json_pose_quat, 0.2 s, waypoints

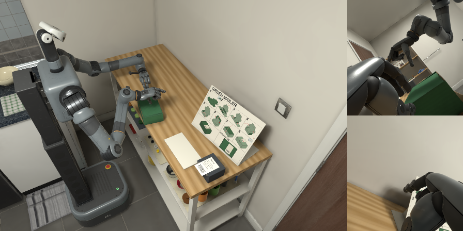R 546 -115 1054, 60 -1 -80, 78 -23 58, 70, tips 17 -13 122, 29 104 124, 6 44 75, -13 40 67. L 559 115 960, -13 -73 -67, 12 66 -74, 23, tips 16 -27 123, 25 -67 125, 6 -66 124, -13 -41 67. Base. Camera 48 -1223 2113, 34 62 -71, 87 -49 0
{"right": {"position": [0.546, -0.115, 1.054], "rotation": [0.200, 0.745, 0.589, 0.241], "gripper": 0.070, "thumb": [0.017, -0.013, 0.122], "index": [0.029, 0.104, 0.124], "middle": [0.006, 0.044, 0.075], "ring": [-0.013, 0.040, 0.067]}, "left": {"position": [0.559, 0.115, 0.960], "rotation": [0.037, -0.081, -0.910, 0.405], "gripper": 0.023, "thumb": [0.016, -0.027, 0.123], "index": [0.025, -0.067, 0.125], "middle": [0.006, -0.066, 0.124], "ring": [-0.013, -0.041, 0.067]}, "base": [0.000, 0.000, 0.000]}

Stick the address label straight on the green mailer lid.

{"right": {"position": [0.591, -0.170, 1.052], "rotation": [0.217, 0.736, 0.578, 0.277], "thumb": [0.017, -0.012, 0.122], "index": [0.029, 0.105, 0.124], "middle": [0.006, 0.044, 0.076]}, "left": {"position": [0.560, 0.115, 0.959], "rotation": [0.034, -0.080, -0.913, 0.400], "index": [0.025, -0.066, 0.125], "middle": [0.006, -0.066, 0.125], "ring": [-0.013, -0.040, 0.067]}}
